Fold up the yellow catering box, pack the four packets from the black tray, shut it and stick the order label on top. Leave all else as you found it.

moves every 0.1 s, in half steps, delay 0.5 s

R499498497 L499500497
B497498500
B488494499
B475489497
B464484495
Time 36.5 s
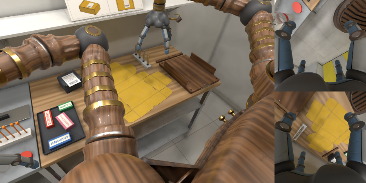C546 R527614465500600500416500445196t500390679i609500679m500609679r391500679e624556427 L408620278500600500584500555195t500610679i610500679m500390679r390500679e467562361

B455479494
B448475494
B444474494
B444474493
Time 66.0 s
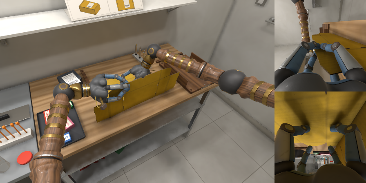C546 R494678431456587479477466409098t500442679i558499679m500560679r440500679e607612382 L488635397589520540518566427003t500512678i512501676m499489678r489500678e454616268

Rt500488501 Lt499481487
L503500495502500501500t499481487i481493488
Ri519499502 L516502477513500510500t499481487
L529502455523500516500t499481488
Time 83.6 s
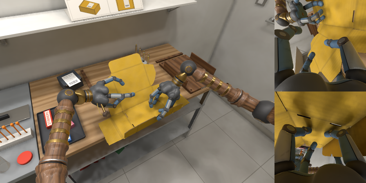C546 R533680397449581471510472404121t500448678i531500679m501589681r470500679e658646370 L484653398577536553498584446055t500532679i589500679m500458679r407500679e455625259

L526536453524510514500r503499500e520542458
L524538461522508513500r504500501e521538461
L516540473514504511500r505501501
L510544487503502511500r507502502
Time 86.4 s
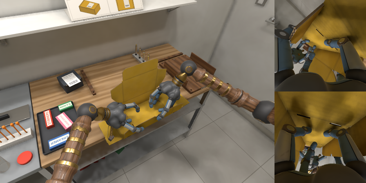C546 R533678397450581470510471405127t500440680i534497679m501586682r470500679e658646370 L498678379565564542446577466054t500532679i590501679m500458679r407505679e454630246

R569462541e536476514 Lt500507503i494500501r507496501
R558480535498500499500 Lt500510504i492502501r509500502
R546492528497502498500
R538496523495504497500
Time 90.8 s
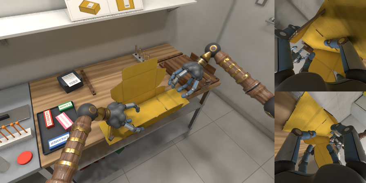C546 R563662422440570461441428462060t500467679i566500685m500547679r437500685e671641372 L499679379565564542446577466053t500531678i590500679m500458679r407504680e454630245

Ri511500498r488500498 Lt500504501i493499500r499491498
Ri510500497r489500497 Lt500507502i490500501r503492499
Ri510500497r489500497 Lt500510504i488501501r507496501
Ri509500497r490500497 Lt500513504i487502501r511501502
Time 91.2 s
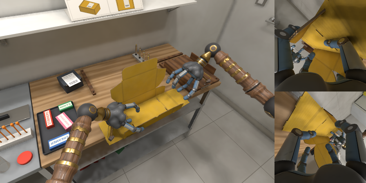C546 R563663422440570461441428462056t500467679i584500684m500543679r418500684e671641372 L498679379565564542446577466052t500530678i590500679m500458679r406502679e454630245

Ri507500497r491500497
hold
hold
Ri501500500
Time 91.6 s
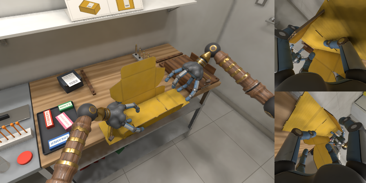C546 R563662422440570461441428462056t500467679i596500681m500543679r405500681e671641372 L498679379565564542447577465052t500529677i589500678m500458679r404495677e454630245

hold
hold
R495508497
R490518494501500498500
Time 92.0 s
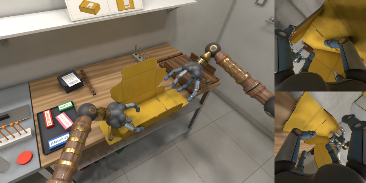C546 R563663422440570461441428462056t500467679i602500679m500543679r398500679e671641372 L499679379565563542447577466053t500531677i588501678m500458679r406497678e454630245

R486524489503498495500
R480528486504498493500
R474534482507500492500e487502502
R467538478507500492500
R469534477505500491500
R471528478
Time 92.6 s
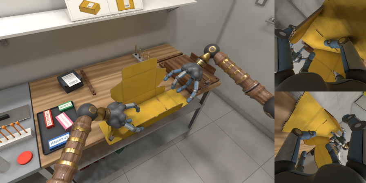C546 R562665421440570461441429462056t500467679i602500679m500543679r398500679e670642372 L499679379565563542447577466053t500531677i588501678m500458679r406497678e454630245

R482524487
R492524493
R499522497
R499518497
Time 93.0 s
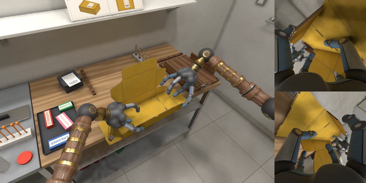C546 R556673417445575464437434459056t500467679i602500679m500543679r398500679e667643371 L499679379565563542447577466053t500531677i588501678m500458679r406497678e454630245

R499512497t500497502
Rt500492504
R498506496500500500500t500487506
Rt500484507
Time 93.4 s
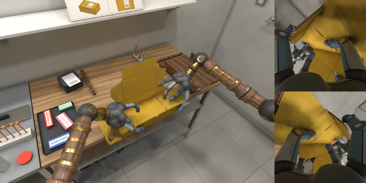C546 R552679415446576464436435458055t500468678i602500679m500543679r398500679e665645370 L499679379565563542447577466053t500531677i588501678m500458679r406497678e454630245

Rt500481507i494500501r506500501
Rt500477507i486500503r514500503
R498508496t500476507
Rt500476507i486500502r514500502
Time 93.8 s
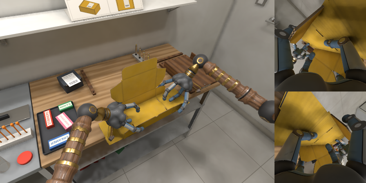C546 R553680415446577465436436458050t500473676i602500679m500543679r398500679e665645369 L499679379565563542447577466054t500531677i588501678m500458679r406497678e454630245

Rt500476507i486500502r514500502
Ri486499501r514500501
Ri486499501r514500501
Ri486499501r514500501
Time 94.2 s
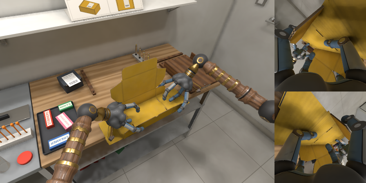C546 R553680415446577465436436458053t500471678i594500681m500543679r406500680e665645370 L499679379565563542447577466054t500531677i588501679m500458679r406497678e454630246

Ri486499500r514500500
Rt500478507i486499500r514500500
Ri486500500r514500500
hold
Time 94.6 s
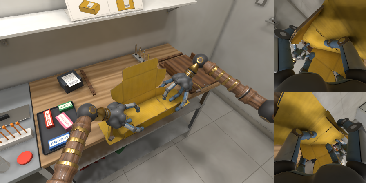C546 R552680415446577465436436458054t500469678i582500682m500543679r418500682e665645370 L499679379565563542447577466054t500531677i586501679m500458679r407497678e454630246

hold
hold
hold
hold
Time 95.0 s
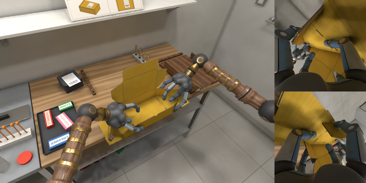C546 R552679415446577465436436458054t500469678i572499683m500543679r428500683e665645370 L499679379565563542447577466054t500531677i586501679m500458679r407497678e454630246

Rt500499501i494501498r507500498
Ri487501499r513500499
hold
Rt500494503i491501500r508501500
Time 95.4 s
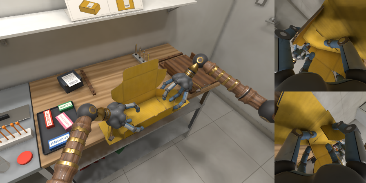C546 R552679415446577465436436458054t500469678i567499683m500543679r433500683e665645370 L499679379565563542447577466054t500531677i586501679m500458679r407497678e454630246

Rt500488505i496501500r503502500
Rt500483506i497502500r503503500
Rt500478507
hold
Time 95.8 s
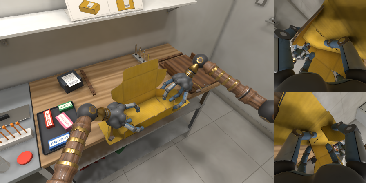C546 R553680415447577465435436458050t500474676i560500683m500543679r440499682e665645370 L499679379565563542447577466054t500531677i586501679m500458679r407497678e454630245

hold
hold
hold
R513492505t500498501i499501500r501501500
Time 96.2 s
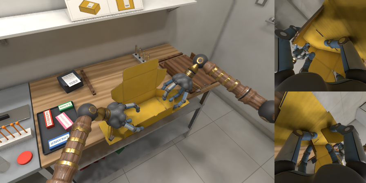C546 R553680415446577465436436458052t500472677i558500683m500543679r442500683e665645370 L499679379565563542447577466054t500531677i586501679m500458679r407497678e454630245

R523478512t500501500i501500500r500499500
R519472511497504501500t500501499m500501500r499499500
R508470502496508500500t500501499i502500500m500502500r498500500
R501472498491516495500t500497500i502500500m500503500r497501500
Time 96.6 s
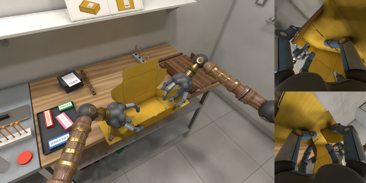C546 R552680415446577465436436458053t500471677i557500683m500543679r442500683e665645370 L499679379565563542447577466054t500531677i586501679m500458679r407497678e454630245

R499474497486522492500t500497500i503500500m500504500r497501500e503492507
R499478497484528492500t500486501i504501498m500509500r495500498e502494504
R500482500482530491500t500479501i505501496m500513500r493500496
R500482500482530491500t500476501i509502495m500517500r492500497
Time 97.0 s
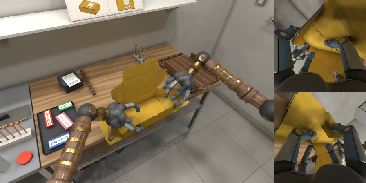C546 R556676417446576465435436460054t500470677i559499683m500543679r442499683e667644370 L499679379565563542447577466054t500531677i586501679m500458679r407497678e454630245

R501484498481530493500t500478500i513502495m500519500r489500498
R501486498479530492500t500480500i517502497m500519500r486500499
R499488497479530492500t500481500i515500500m500519500r484500499
R498488499479528492500t500483501i513500502m500518500r484500500
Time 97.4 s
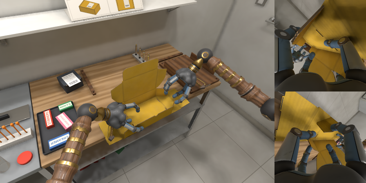C546 R556670417444576467424437483076t500456678i564498681m500552679r436500681e668644370 L499679379565563542447577466054t500531677i586501679m500458679r407497678e454630245

R500488500479526492500t500489500i506499502m500510500r491500500
R498490499479522492500i501500501m500504500r497500500
R498494496480518495500i497500500m500498500r502500500
R492504493482510503500i495500500r504500500
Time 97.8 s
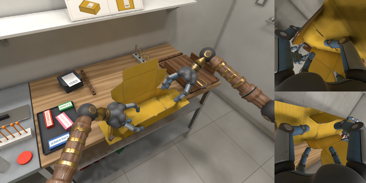C546 R555667417442575469420441507120t500432679i578501677m500571679r424500679e668645369 L499679379565563542447577466054t500531677i586501679m500458679r407497678e454630245

R484512488483502513500r504500500
R471516478484496523500r504500500e483520485
R462514470485492528500
R457508467486494527500t500499500i499500500m500499500r501500500
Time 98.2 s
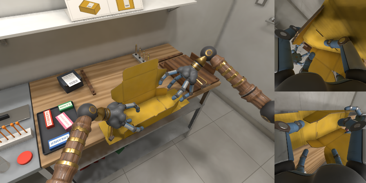C546 R555665417440574468420449531146t500419679i586500679m500584679r413500679e667645369 L499679379565563542447577466054t500531677i586501679m500458679r407497678e454630245

R454502468487496522500t500503500i493500500m500494500r506500500
R452500467489498519500t500506500i491500500m500492500r508500500
R452498464491500515500t500507500i491500500m500492500r509500500
R446498461492500514500i497500500m500496500
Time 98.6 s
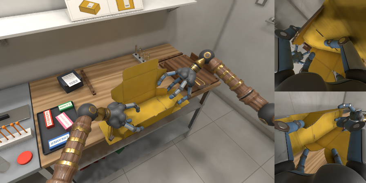C546 R550667414432561459426444539145t500418679i582500679m500582679r417500679e664650365 L499679379565563542447577466054t500531677i586501679m500458679r407497678e454630245

R446498461493500512500t500502500i502500500m500501500r503502500
R455500466494502510500t500498500i504500500m500503500r499502500e480510490
R469498477496502507500i505500500m500504500r497501500
R484498488t500497500m500504500r496501500
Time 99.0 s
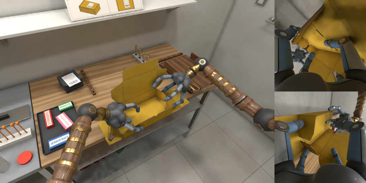C546 R540668408425547453434437542138t500419678i576500679m500576679r419499678e658654361 L498679379565564542447577466054t500531677i586501679m500458679r407497678e454630245

Ri503500500
Rm500503500r497501500
Rt500498500i502500500
R506500501r497501500
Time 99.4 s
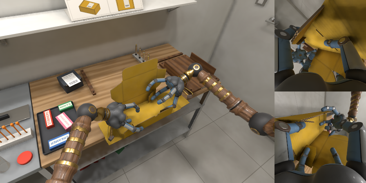C546 R530667400422539451439435546134t500422678i576500679m500576679r424499678e654657358 L498679379565563542447577466054t500531677i586501679m500458679r407497678e454630245

R514498508501502498500
R543494526503506495500
R569488544506508490500i501500500
R581482551506510490500
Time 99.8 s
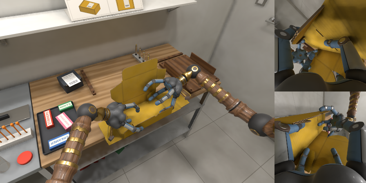C546 R528667399422538451440435546139t500421678i579500679m500579679r422499679e654657358 L498679379565563542447577466054t500531677i586501679m500458679r407497678e454630245

R578472549504510493500e541486513
R573462549503510495500t500499500i502500500m500502500r498500500
R568456546502508497500
R543470526i501500500r499500500
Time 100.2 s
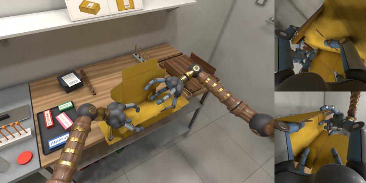C546 R537666405421542455439436547141t500420679i580500679m500580679r420500679e658657358 L498679379565563542447577466054t500531677i586501679m500458679r407497678e454630245

R515488507
hold
R498500499
hold
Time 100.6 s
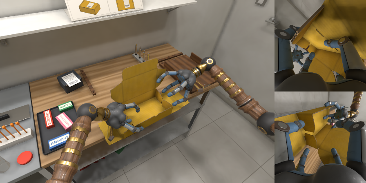C546 R553659416420547462440437550143t500419679i581500679m500581679r419500679e667654360 L498679379565564542447577466054t500531677i586501679m500458679r407497678e454630245

R508500498t500503500i498500500m500498500r503500500
R545500487t500509500i492500500m500492500r509500500
R584498476500502500500t500512500i488500500m500489500r512500500
R604498471i488500500m500489500r512500500e548526452 Lt500502502i502499500r501504501
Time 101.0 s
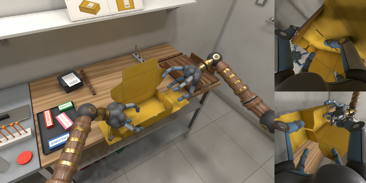C546 R554657417420547462440437550143t500419679i582500679m500582679r418500679e667654361 L498679379565564542447577466054t500531677i586501679m500458679r407497678e454630245

R603500473499502502500t500507500i488500500m500488500r512500500e544522454 Lt500502503i503498500r502507502
R593502481498502503500t500509500i488500500m500488500r512500500 Lt500503504i503497500r503509502
R583504487498502503500t500511500i488500500m500488500r512500500 Lt500505504i498497501r506509502
R571512494497504505500t500511500i488500500m500488500r512500500 Lt500508505i494498502r509506503
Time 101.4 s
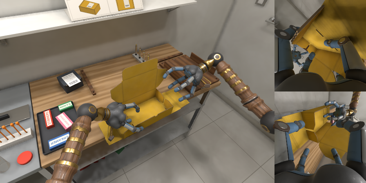C546 R564658415420547463441437550129t500427679i575500679m500575679r425500679e672657356 L498679379565564542447577466054t500531677i586501679m500458679r407497678e454630245

R561526499496506507500t500511500i488500500m500488500r512500500 Lt500511504i490500502r510501502
R551558505495510513500t500511500i495500500m500489500r505500500
R541586506494514517500t500504500i495500500m500494500r505500500
R526598504492512516500t500504500i496500500m500496500r503500500e484530449
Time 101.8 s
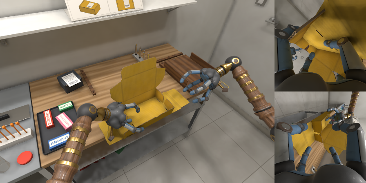C546 R582658411418545465443436552108t500436679i563500679m500563679r438500679e679663345 L499679379565564542446577466052t500529679i591499678m500458679r405503679e454630245

R513600501494508515500t500503499i492500498m500494498r507500498e486520466
R506600501497506512500t500502500i498500500m500499500r501500500e485512479
R503598502498506511500t500502500i496500499m500496499r504500500
R498594499498504508500t500505499i492500498m500492498r508500498
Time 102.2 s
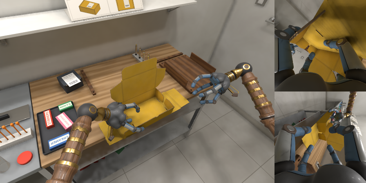C546 R594667412412537470452434558081t500450679i552500679m500550679r449500679e678669333 L499679379565564542446577466052t500529679i590499679m500458679r407505680e454630245

R491584495497502505500t500500501i501500500m500502500r499500500
R480554490r497500501
R470526484t500497501
R457508474501500498500i503500501
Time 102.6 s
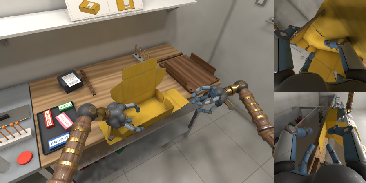C546 R597689413407525474464431563074t500452678i546500678m500546678r453500678e675673327 L499679379565564542446577466052t500530679i589499679m500458679r407505680e454630245

R450500467
R467496478
hold
hold
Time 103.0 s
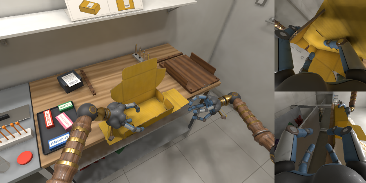C546 R593704411405520475468431565075t500453679i546500678m500547678r453500679e672674326 L499679379565564542446577466052t500530679i589499679m500458679r407505680e454630245

hold
R501476498
R499450497501500498500e508500498
R499440497500500496500
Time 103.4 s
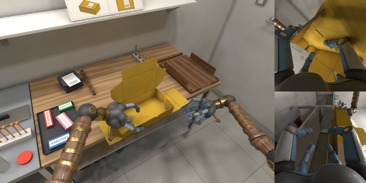C546 R586704407405521475468431565076t500452679i548500679m500548678r453500679e668676322 L499679379565563542446577466052t500529679i589499679m500458679r407505680e454630245

R499440497501496494500
R495440497503490490500m501500501
R492440498506488485500
R490440497508484479500
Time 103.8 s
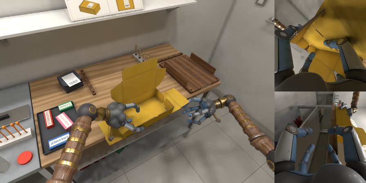C546 R586701407405521475468431565076t500452679i548500679m500548678r453500679e669676321 L499679379565564542446577466052t500529679i589499679m500458679r407505680e454630245

R486438496510482476500
R479442497511482474500e526462569
R474446496513482475500m501502500
R467448497512482477500
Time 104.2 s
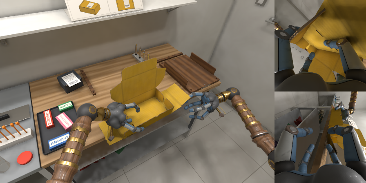C546 R585688406408528472460432562075t500452679i548500679m499547679r453500679e671674325 L499679379565563542447577466052t500529679i589499679m500458679r407505680e454630245

R459452499512482477500
R453458497513482478500m501503500
R450462494514482480500
R448466490514480480500
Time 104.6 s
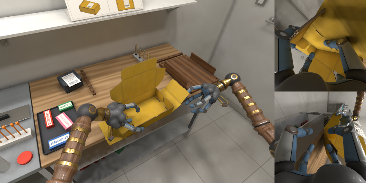C546 R581675405422550463438438549075t500452679i548500679m500546679r453500679e676667339 L499679379565563542447577466052t500529679i589499679m500458679r407505680e454630245

R448470490514482480500e484436577
R450476502513490482500e492432572
R456484518511498486500e483442560
R453490528509504489500e471456545
